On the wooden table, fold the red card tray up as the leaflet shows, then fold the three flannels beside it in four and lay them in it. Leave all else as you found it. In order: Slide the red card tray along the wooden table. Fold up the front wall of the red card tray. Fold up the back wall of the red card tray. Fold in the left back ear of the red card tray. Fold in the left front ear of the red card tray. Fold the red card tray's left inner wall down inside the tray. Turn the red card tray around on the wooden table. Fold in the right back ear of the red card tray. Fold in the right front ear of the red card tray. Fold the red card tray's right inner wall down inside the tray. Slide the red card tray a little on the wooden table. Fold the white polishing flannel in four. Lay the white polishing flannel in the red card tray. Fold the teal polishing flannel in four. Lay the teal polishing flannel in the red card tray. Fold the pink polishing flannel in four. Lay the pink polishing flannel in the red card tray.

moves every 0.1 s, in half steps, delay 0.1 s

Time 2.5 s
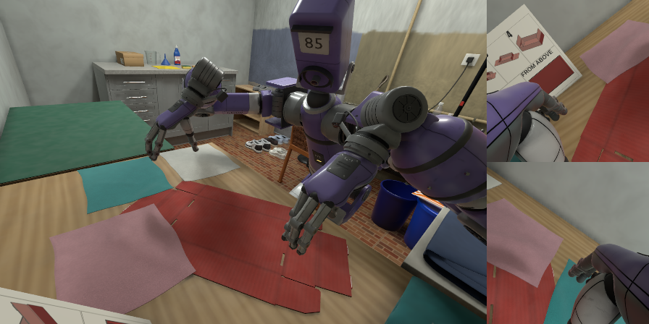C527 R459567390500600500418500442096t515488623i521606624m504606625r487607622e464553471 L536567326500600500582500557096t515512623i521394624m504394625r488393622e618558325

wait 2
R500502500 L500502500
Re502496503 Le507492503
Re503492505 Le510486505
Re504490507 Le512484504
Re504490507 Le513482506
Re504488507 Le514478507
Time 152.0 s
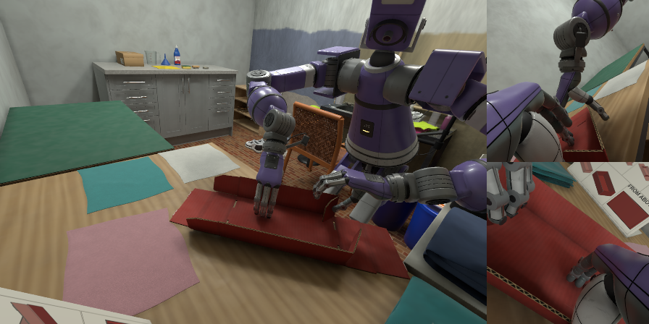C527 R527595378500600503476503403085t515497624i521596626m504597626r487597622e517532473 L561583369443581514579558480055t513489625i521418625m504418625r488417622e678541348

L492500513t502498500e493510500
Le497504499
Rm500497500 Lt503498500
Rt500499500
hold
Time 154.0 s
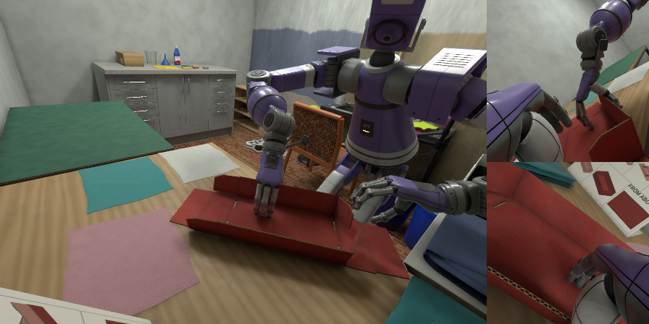C527 R527596378501600503476503403085t515497625i521596626m504597626r487597622e517532473 L579577352443581514579559480055t515488624i521418625m504418625r488417622e694539358

L557524482
L554536484
L553538487
Rt499500500 L544538490
Rm500496500 L523536492
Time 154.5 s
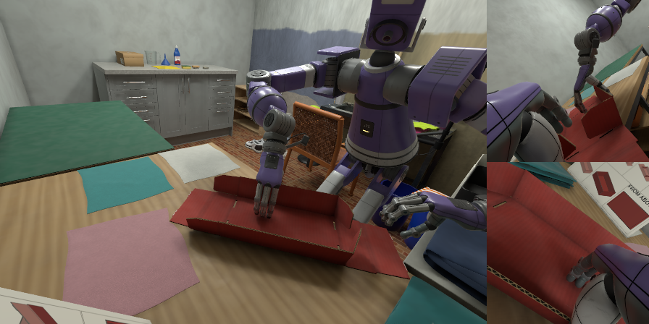C527 R527595378500600503476503403085t515497625i521596626m504597626r487597622e517532473 L596584347443581514579559481055t515488624i521418625m504418625r488417622e703547371

L513536494e500512507
L508534497e498510504
Rm501496501 L506532498e496512505
L502530499e493514504
Rt500501500 L499530498e492514503
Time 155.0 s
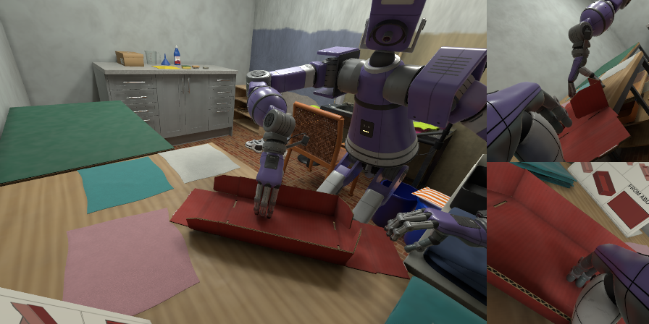C527 R527596379500600503476503403085t515497625i521596626m504597625r487597622e517532473 L600593346443581514579559481055t516488624i521418625m504418625r488417622e703552374

L497534499t499504500e491516501
Rt500500499 L499530498t497508500e494514502
Rm500495501 Lt496513501e495512503
Rt500499500m500494501 Lt495517501
Lt495520500
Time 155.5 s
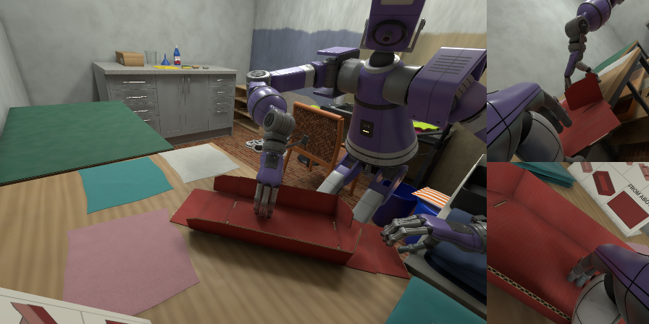C527 R527596379500600503476503403085t515497624i521596626m504598625r487597622e517532473 L600597347444582514579558480043t518476624i521418625m504418625r488417622e702553374

Lt494522500
Lt494524499
Rm500493501 Lt493526499
Rt501501500 Lt493528498
Lt493529498
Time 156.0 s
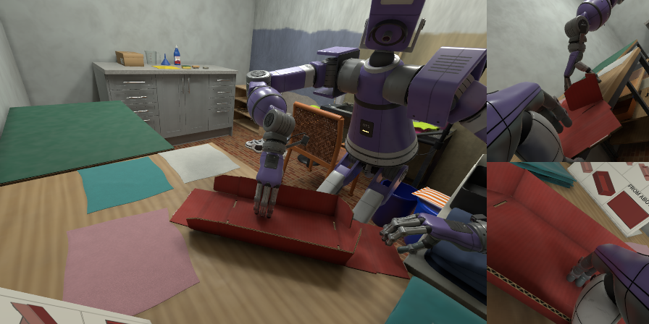C527 R527596379501600503476503403086t515496624i521596626m504598625r487597622e517532473 L599597347444582514579557480045t517479624i521418625m504418625r488417622e702553374

L506516494t493530497
L507504496t492532496
Rm500492501 L507492496t493532496
L507484496t494529496
L507488503499494503500t494522496
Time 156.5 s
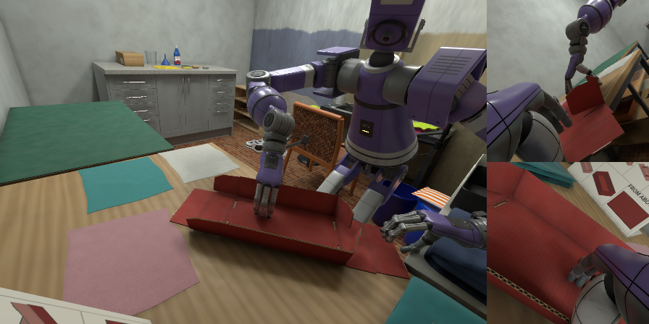C527 R527596379501600503476503403085t515497624i521596626m504597625r487597622e517532473 L599594347444582514579558481057t515490625i521418625m504418625r488417622e702552374

L507498510499484503500t495515496e522498531
Rt499500500 L508502519500476500500t496509497e528494539
L507504522500472500500t498503498e530492542
L505504523500472500500
Rm500494501 L502502525500472500500t501497500
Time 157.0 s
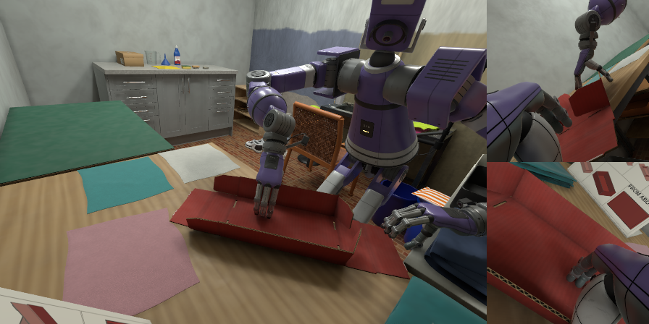C527 R527596378500600503476503403085t515497624i521596626m504596625r487597622e517532473 L601593351442581503581558496067t511500622i521418625m504418625r488417622e708550382

L502500525499474503500t503490502
L502502525501474502500t504489502
Rt501500501 L500506519500480500500t503492502
L496514512500490500500t501496501
L493520504
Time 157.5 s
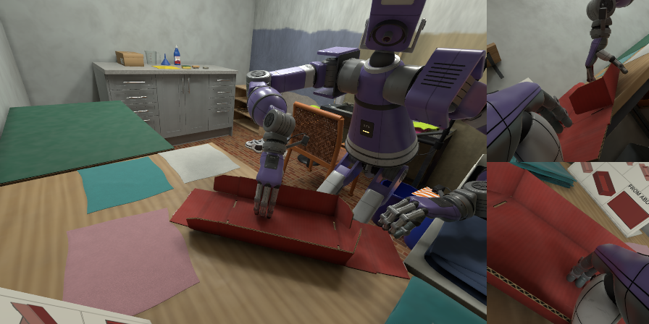C527 R527596378500600503476503403086t515496625i521596626m504597625r487597622e517532473 L601594357442581490580559514056t515489624i521418625m504418625r488417622e714547389

Rt501502500 L493520500
L490516499
L486510500
L483506499
L482504502
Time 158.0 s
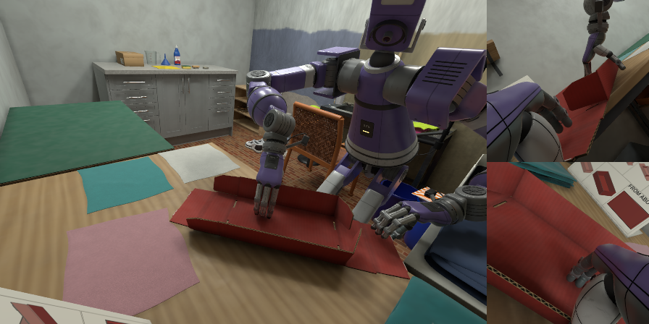C527 R527596378501600503476503403084t515497625i521596626m504597625r487597622e517532473 L598599357442581490580559514055t515489624i521418625m504418625r488417622e712550388

L487502502
hold
Rt500500499
hold
Rm500495501
